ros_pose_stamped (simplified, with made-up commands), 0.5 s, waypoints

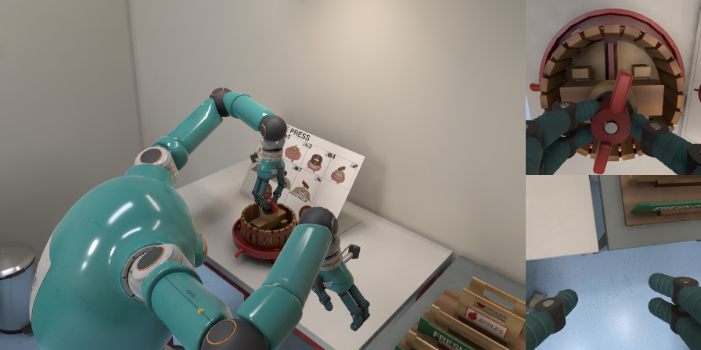R 432 -320 178, 31 -6 -95, 45 -87 20, 59, tips 0 -39 145, 12 37 146, -12 38 146. L 399 150 165, 0 0 -100, 89 45 0, 22, tips 0 19 145, 12 -19 146, -12 -20 146. Base. Camera 81 -932 882, 23 84 -49, 97 -24 4
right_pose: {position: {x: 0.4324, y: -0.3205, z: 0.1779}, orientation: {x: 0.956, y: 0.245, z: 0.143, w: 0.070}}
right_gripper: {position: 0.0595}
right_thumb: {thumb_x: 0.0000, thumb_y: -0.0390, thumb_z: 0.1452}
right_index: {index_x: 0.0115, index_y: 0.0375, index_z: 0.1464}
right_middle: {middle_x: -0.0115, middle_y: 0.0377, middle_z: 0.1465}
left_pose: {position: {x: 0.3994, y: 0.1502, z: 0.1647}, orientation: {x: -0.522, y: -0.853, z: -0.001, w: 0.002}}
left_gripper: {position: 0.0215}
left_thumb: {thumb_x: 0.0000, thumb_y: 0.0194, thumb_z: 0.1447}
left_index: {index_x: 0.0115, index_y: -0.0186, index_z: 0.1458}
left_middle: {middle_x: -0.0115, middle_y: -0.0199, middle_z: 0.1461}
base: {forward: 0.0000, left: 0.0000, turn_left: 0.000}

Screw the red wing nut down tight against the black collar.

right_pose: {position: {x: 0.4323, y: -0.3202, z: 0.1780}, orientation: {x: 0.956, y: 0.245, z: 0.143, w: 0.070}}
right_gripper: {position: 0.0599}
right_thumb: {thumb_x: 0.0000, thumb_y: -0.0392, thumb_z: 0.1453}
right_index: {index_x: 0.0115, index_y: 0.0378, index_z: 0.1465}
right_middle: {middle_x: -0.0115, middle_y: 0.0385, middle_z: 0.1465}
left_pose: {position: {x: 0.3987, y: 0.1490, z: 0.1645}, orientation: {x: -0.886, y: -0.464, z: -0.001, w: 0.001}}
left_gripper: {position: 0.0066}
left_thumb: {thumb_x: 0.0000, thumb_y: 0.0034, thumb_z: 0.1387}
left_index: {index_x: 0.0115, index_y: -0.0076, index_z: 0.1417}
left_middle: {middle_x: -0.0115, middle_y: -0.0069, middle_z: 0.1421}
base: {forward: -0.0001, left: 0.0001, turn_left: 0.000}
